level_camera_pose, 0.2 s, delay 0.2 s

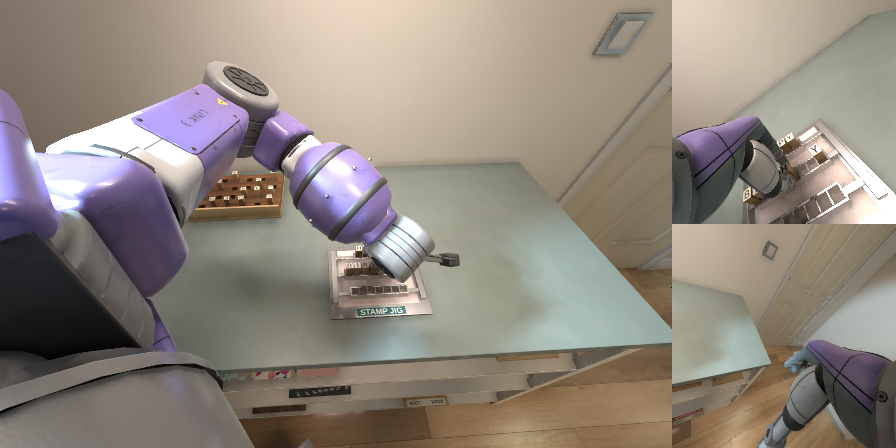R 434 208 -23, 0 100 0, 72 0 69, 96, tips 15 -12 123, 21 106 124, 4 106 125, -13 107 122. L 96 479 321, 0 100 0, 6 0 -100, 3, tips 15 -34 124, 16 -58 125, 7 -45 62, -10 -43 55. Base. Head 46 47. Camera 525, 0 74 68, 100 0 0
R609552244500600500572500569096t500500500i500500500m500500500r500500500 L524620330500600500506500400003t500500500i500500500m500500500r500500500 B500500500 E500500

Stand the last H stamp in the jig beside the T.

L524620330500600500506500400006t500503500i500497500
